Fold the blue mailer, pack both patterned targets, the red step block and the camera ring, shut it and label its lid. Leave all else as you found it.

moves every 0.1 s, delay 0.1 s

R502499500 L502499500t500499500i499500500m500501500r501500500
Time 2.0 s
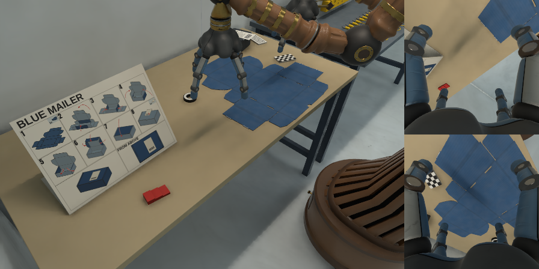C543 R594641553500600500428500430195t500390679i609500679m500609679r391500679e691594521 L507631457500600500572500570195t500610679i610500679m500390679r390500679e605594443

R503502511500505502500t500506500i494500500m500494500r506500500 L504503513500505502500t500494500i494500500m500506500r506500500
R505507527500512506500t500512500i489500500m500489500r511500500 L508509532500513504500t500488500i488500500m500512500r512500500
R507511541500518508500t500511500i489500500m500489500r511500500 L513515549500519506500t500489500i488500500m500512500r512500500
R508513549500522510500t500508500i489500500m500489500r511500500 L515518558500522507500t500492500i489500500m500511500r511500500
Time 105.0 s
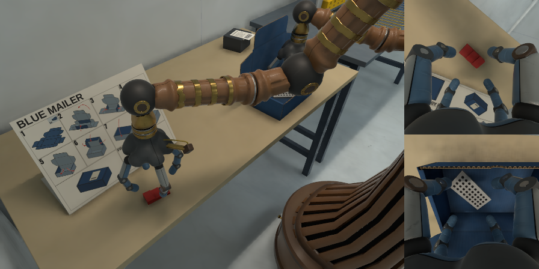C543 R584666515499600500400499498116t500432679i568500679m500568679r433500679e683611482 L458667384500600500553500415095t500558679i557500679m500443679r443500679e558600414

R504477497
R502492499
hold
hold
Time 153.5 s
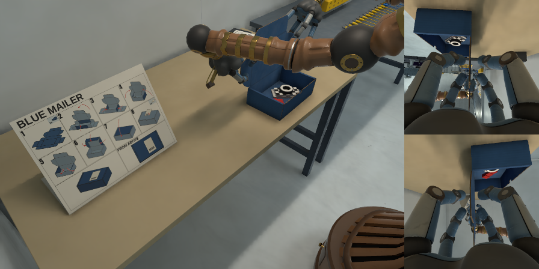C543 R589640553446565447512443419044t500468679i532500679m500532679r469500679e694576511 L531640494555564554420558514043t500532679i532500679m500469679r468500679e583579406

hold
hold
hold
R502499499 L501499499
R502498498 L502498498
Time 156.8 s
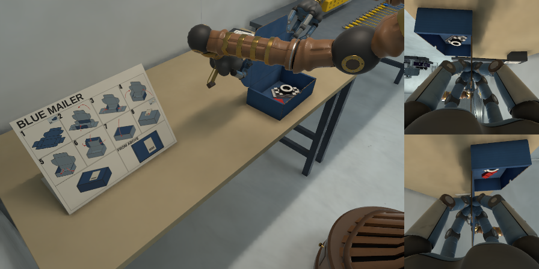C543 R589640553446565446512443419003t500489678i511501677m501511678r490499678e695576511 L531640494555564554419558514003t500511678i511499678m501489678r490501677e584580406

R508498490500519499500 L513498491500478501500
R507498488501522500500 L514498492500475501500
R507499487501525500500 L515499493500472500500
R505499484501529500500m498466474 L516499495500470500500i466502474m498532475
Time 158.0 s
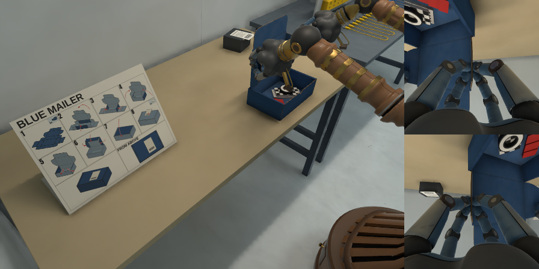C543 R592639539433568529427447457003t500489678i511500677m501511678r490499678e720609455 L546639491468569565460553425003t500511678i511500678m501489677r490501677e636610368

R493501483504525503500 L516501507503475504500i467503475m497532476
R495503482506524505500 L518503506505476506500
R502507481509516510500 L519507499509483510500
R511511481514507515500 L519511490513493514500
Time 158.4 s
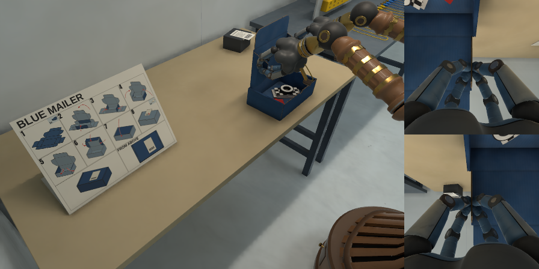C543 R590640534447564555417446485002t500489678i511500677m501511678r490499678e719610449 L551640493443564551488555417003t500511678i511500678m501489677r490501677e640611366

R516513481516502516500 L519513485515499516500
R512512485513500512500 L515512487513500513500
R507510490509499508500 L509510492509501509500
R505510494506499506500 L506509495506501507500
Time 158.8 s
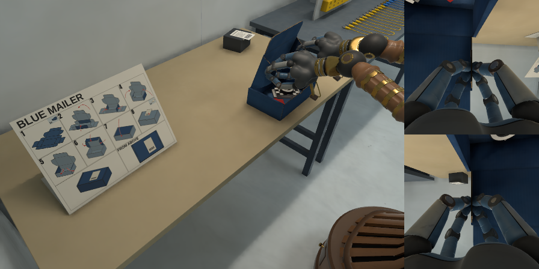C543 R594643528442543569427434479002t500489678i511500677m501511678r490499678e730611434 L557643489429543556482565426003t500511678i511499678m500489677r490501677e644611352

R505509495506499506500 L505509496505501506500e499499490
R506509495506499506500i468496476 L505509495505500506500t501477484i467505475r532497475
R505509495506499506500e501499489 L505509494506501506500
R505509496506499506500e500499491 L504509494506501506500
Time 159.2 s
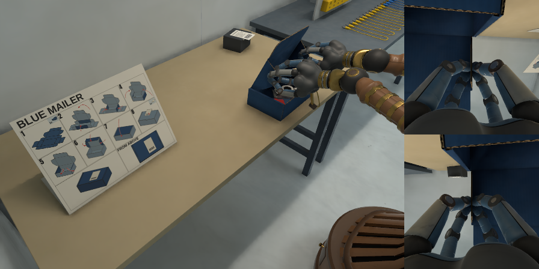C543 R597647526437529572435430471002t500489678i511500677m501511678r490499678e734611429 L559647487426529560474570434002t500511678i511499678m500489677r489501677e645611347

R505509495506499505500e502500495 L505509494505500506500
R505510496506499505500e503500500 L505510495505501506500
R505511496506499505500e503501505 L504510495504502507500e495500497
R505512497506498504500 L503511495504502507500e492500498
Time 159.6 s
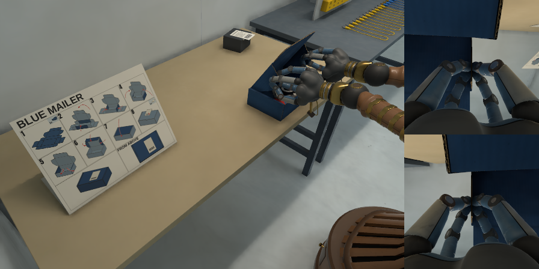C543 R599650524434518573441428464002t500489678i511500677m501511678r490499678e735610426 L561650484425518563467573440003t500511678i511499678m500489677r490501677e645610344

R504511497506497504500 L503510496504502506500e492500500
R504512498506498504500 L502511496504502506500e493500501
R503511498505498504500 L502510496504502506500e493500502
R502507498503498503500 L502507497
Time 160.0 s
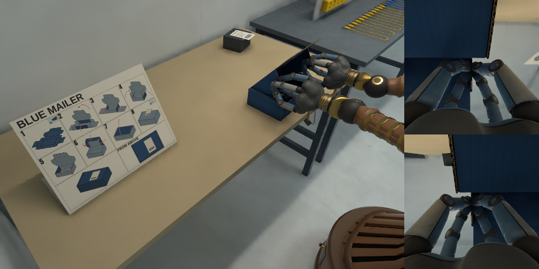C543 R601653523431508572446428457002t500489678i511500677m501511678r490499678e736611430 L562653483425508566459573445002t500511678i511499678m500489677r490501677e642610344

L501503499501500501500
L501501500
hold
Lt501481488i473503481m497526482r527497481
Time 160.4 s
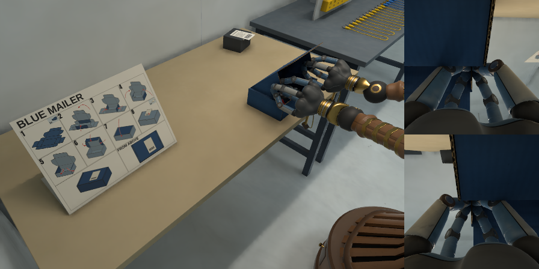C543 R602655523430502571450428452002t500489678i511500677m501511678r490499678e736611431 L562655482426502567455573448003t500511678i511499678m500489677r490501677e641610344

L501500500t500493496i489502494m499511494r511499494
Ri468495476r533503474 L501500499t500501500i501500500m500499500r499500500
L501499499
Lt500501499i501500499m500499499r499500499
L503499498t500501499i501501499m499499499r499499499
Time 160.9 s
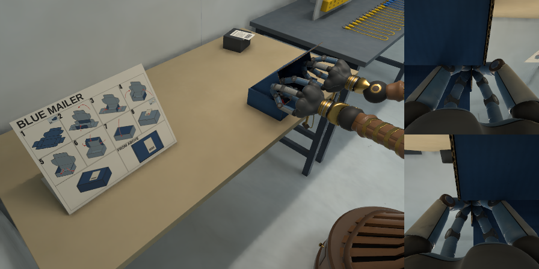C543 R602655523430502571450428452002t500489678i511500677m501511678r490499678e736611431 L562655482426502567455573448007t500514679i513499678m501486678r487501678e641610344

L506499495500501500500t500501499r499499499
L513499488500503500500i501501500
L519499481500504500500
L523498475500504501500i501500500
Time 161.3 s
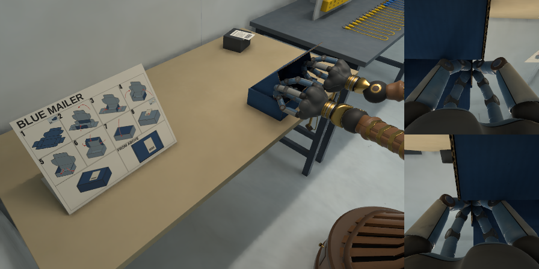C543 R602655523430502571450428452002t500489678i511500677m501511678r490499678e737611431 L566655478428503569454573449010t500516678i514500678m500485677r485501677e641610340

L525497472
L524497470i501500500r500499500
L521497472500498500500t500501501i502500501m500498501r499500501
L513498482r498500501
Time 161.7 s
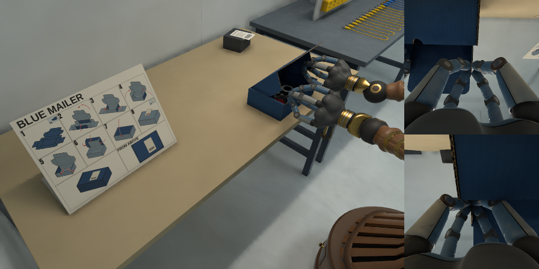C543 R602655523430502571450428452002t500489678i511500677m501511678r490499678e736611431 L577655466430503571452572450010t500515678i515500678m500486677r486500677e641607325

L505499494t500502501m500498501r498500501
Lr498500501
hold
Rt500525482i468494476m497467475r533504474 Li501500500
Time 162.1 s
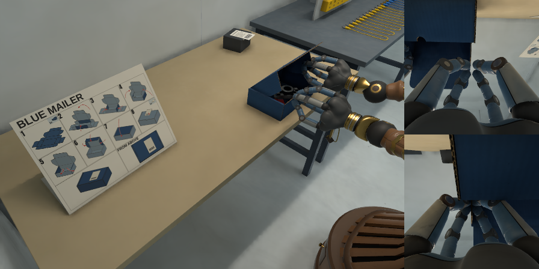C543 R602655523430502571450428452002t500489678i511500677m501511678r490499678e736611431 L579654463429503570453572449013t500517679i516500678m500484678r484500678e641605322

hold
L503492503t500505500i506500500m500494500r494500500
L510477509t500511500i511500500m500488500r489500500
L515465515t500515500i516500500m500484500r484500500
L516459516t500517500i518500501m500482501r482500501
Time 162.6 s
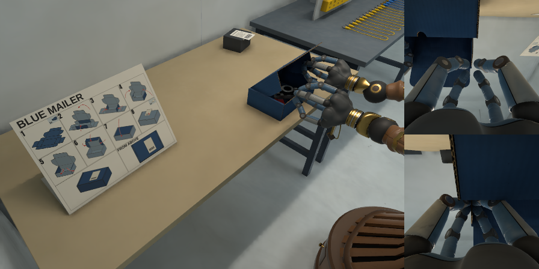C543 R602655523430502571450428452002t500489678i511500677m501511678r490499678e736611431 L581650465429503570453572449024t500522679i521500678m500479678r479500678e642605321

L517457517500500501500t500517500i519500501m500481501r481500501
L516457516t500516500i517500500m500483500r483500500
L515456516500500501500t500510500m500489500r489500500
L513456516
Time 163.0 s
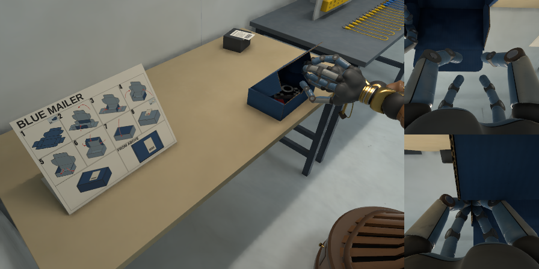C543 R602655523430502571450428452002t500489678i511500677m501511678r490499678e736611431 L588632472429503570453572449067t500544679i543500679m500457679r457500679e646606322

L511457518500500500500
L507458522499500500500
Ri468493476m496467475 L503465526
L498478528
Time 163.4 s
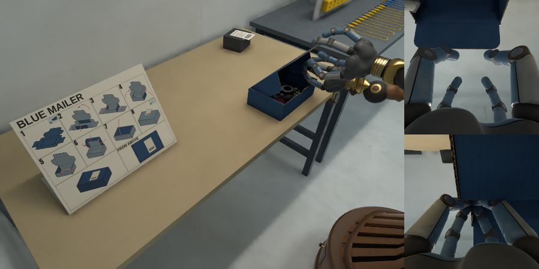C543 R602655523430502571450428452002t500489678i511500677m501511678r490499678e736611431 L592613481428504570453571448077t500549679i549500678m500452679r452500679e647607328

L495492524
L495503516
R500502499 L496509508500501501500
L496512504
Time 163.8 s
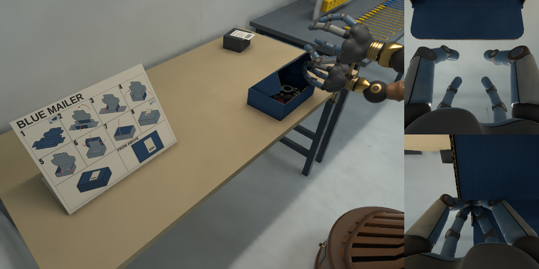C543 R602655523430502571450428452002t500489678i511500677m501511678r490499678e736611431 L590608491428504570453571448077t500549679i549500678m500452679r452500679e647610338

L497510502
L498505500
hold
L500500499i501501501
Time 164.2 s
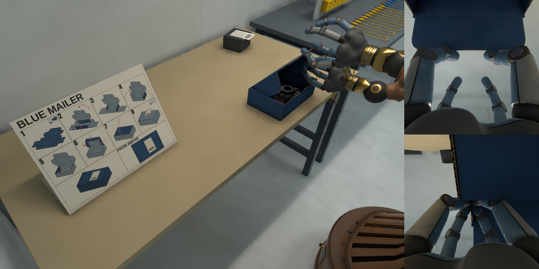C543 R602655523430502571450428452002t500489678i511500677m501511678r490499678e736611431 L589612493429503570452571448077t500549679i548499678m500452679r452500679e647610340

Li501502501
hold
L501500499
Ri469492476m496467476r534505474 L504506496502499501500
L507512492503499503500i502502501
L509518491503500504500i502503501
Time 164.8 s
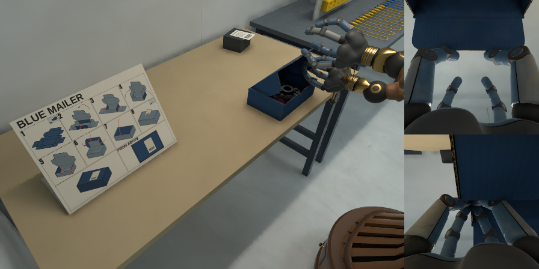C543 R602655523430502571450428452002t500489678i511500677m501511678r490499678e736611431 L589612493429503570452571448077t500549679i548499679m500452679r452500679e647610339

L507521492i503504501
L505525495501500501500t500502501
L503527497501500501500t500503501i504506501
L501519499i506506501
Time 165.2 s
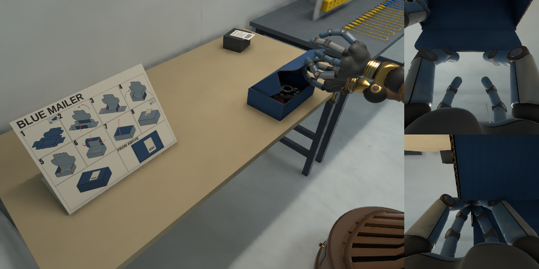C543 R601655523430502571450427453002t500489678i511500677m501511678r490499678e736611432 L593621489429498570449571451075t500547678i546498678m500452679r452500679e646609336

R501501499 Lt500503501
L499501501500499501500i507504502
Li507504502
L499500500i508504502
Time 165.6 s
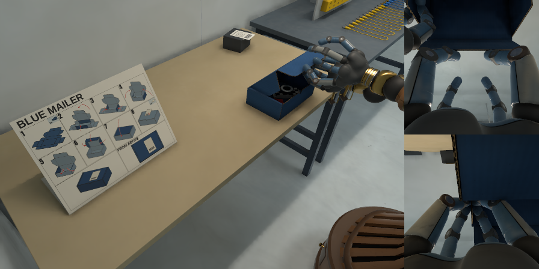C543 R601655523430502571450427453002t500489678i511500677m501511678r490499678e736611432 L594626488429497571449571452077t500549679i546500678m500452679r452500679e646609337

Lt500499500i508503502
hold
Li508503501
Re503500505
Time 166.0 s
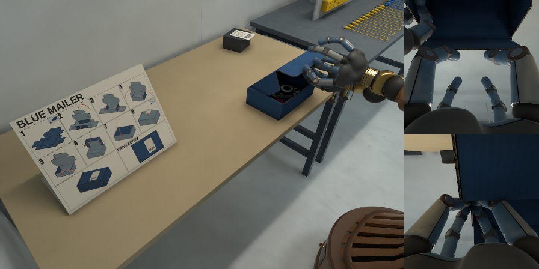C543 R601655523430502571450428453002t500489678i511500677m501511678r490499678e736611432 L594626488429497570449571451078t500549679i547501679m500452679r452500679e646609336

Li508502501
Re503500505 L500500501i508502502
hold
Re503500505
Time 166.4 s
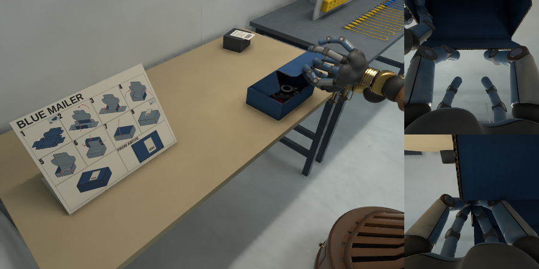C543 R601655523430502571450428453002t500489678i511500677m501511678r490499678e737611434 L593626488429497570449571451077t500549679i548501678m500452679r452500679e646609336

Li508501502
Re503500505
Li507500502
Re502500505
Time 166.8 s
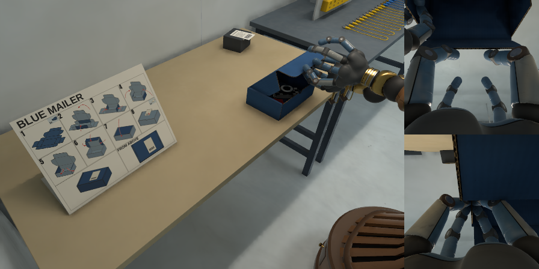C543 R601655523430502571450428453002t500489678i511500677m501511678r490499678e738611436 L593626488429497570449571451077t500549679i549501679m500452679r452500679e646609336

Rt500526481i469491476m495468476
Re502500506
hold
Re502500506 Li506500501
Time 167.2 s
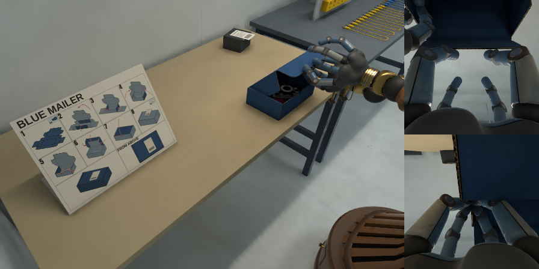C543 R601655523430502571450428453002t500489678i511500677m501511678r490499678e739611438 L593626488429497570449571451077t500549679i550500679m500452679r452500679e646609336

hold
Re502500505
Li505501501
Re502500506
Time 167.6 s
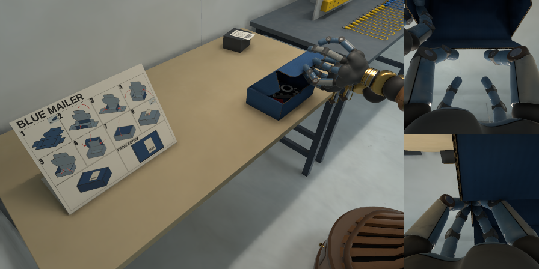C543 R601655523430502571450428453002t500489678i511500677m501511678r490499678e740611440 L593626488429497570449571451077t500549679i550500679m500452679r452500679e646609337

hold
Re502500506
hold
Re502500507 Li504501501
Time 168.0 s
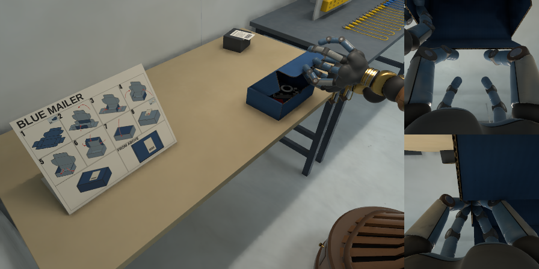C543 R601655523430502571450428453002t500489678i511500677m501511678r490499678e740611442 L593626488429497570449571451077t500549679i550500679m500452679r452500679e646609337

hold
Re502499507 Li504502501
hold
Re502499507
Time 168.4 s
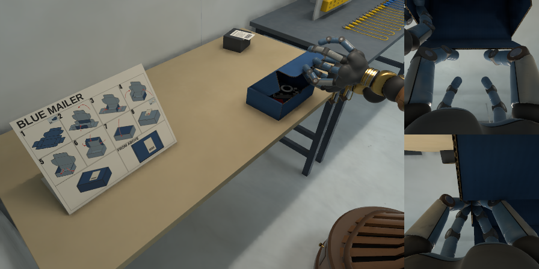C543 R601655523430502571450428453002t500489678i511500677m501511678r490499678e741611445 L593626488429497570449571451077t500549679i549499679m500452679r452500679e646609337

hold
Rt500523484i472493480m497473481r529503478e502500507
Rt500510494i488496493m498488493r513502492
R501500498t500499500i501500500m499500500r499500500 Li504502500
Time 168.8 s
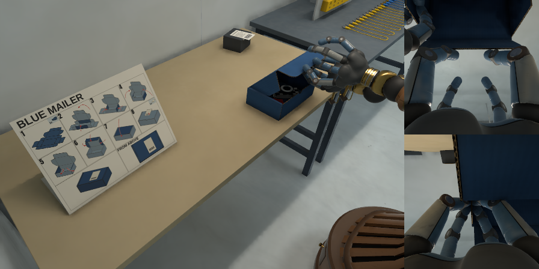C543 R601655523430502571450427453003t500489678i511500677m501511678r490499678e742610447 L593626488429497570449571451077t500549679i549500679m500452679r452500679e646609337

Rt500499500m500501500
R501499498t500499499i501500499m500501499r499500499
R502499496t500499499i502499499m499502499r498501499 Li504502501
R505499493500499500500t500499499i502499499
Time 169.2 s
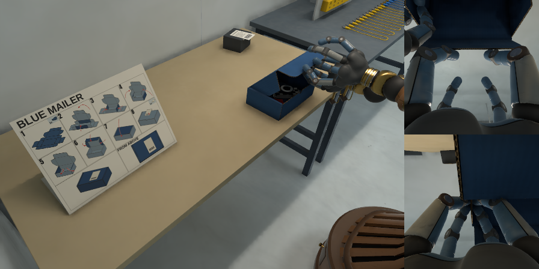C543 R602655523430502571450428453008t500486679i514501678m502513679r487498678e743610448 L593626488429497570449571451077t500549679i549500678m500452679r452500679e646609337

R512500487500497500500t500499499r499501500e518497510
R519500482500496500500i503499500r499501500e527495514
R523498485497496496500i500500501
R524497493493497492500t500501500
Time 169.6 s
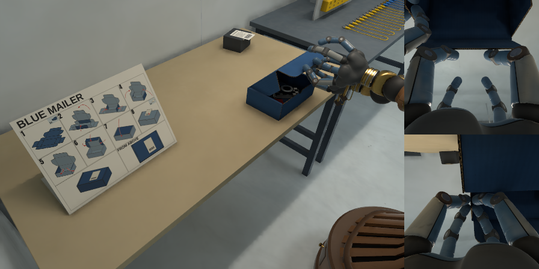C543 R606655518427503569451427452011t500484678i515500677m501514678r485499678e750609451 L593626488429497570449571451077t500549679i549500679m500452679r452500679e646609337

R519497499490499490500m500502500 Li503502501
R512497504490500490500t500499501i501500501m500502501r499500501
R508497507491500491500r498500501
R507497507492500491500
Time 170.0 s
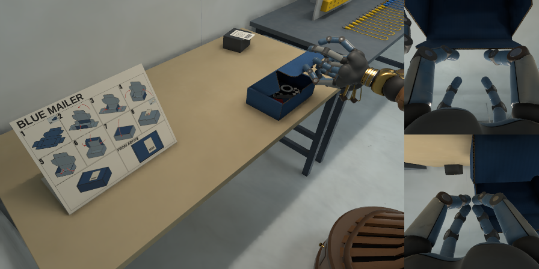C543 R615655517428522565442429460012t500484678i515500678m501516678r485500678e762607450 L594626488429497570449571451077t500549679i549500679m500452679r452500679e646609337

R508497507491501491500i501500500m500501500e507496516
R509497508490501490500e506495522
R509498509489501489500
R510498509489501488500
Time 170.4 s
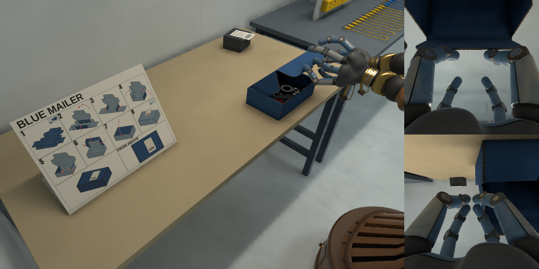C543 R618654520433541562432433470014t500483679i517500679m501517679r483500679e765605455 L594626489429497570449571451077t500549679i548500679m500452679r452500679e646609337

R510497509488500488500
R511497510487500487500 Li504502501
R510498509489501488500
R505498503494501494500 Li504502501
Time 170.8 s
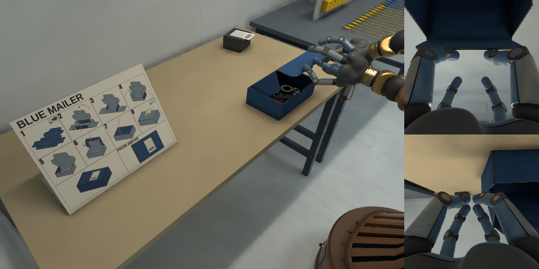C543 R623654525442563553421442482015t500483679i517500679m501517679r483500679e765604463 L594626489429497570449571451077t500549679i548500679m500452679r452500679e646609337

R501499500498500498500e497500504 Li505502502
hold
hold
hold
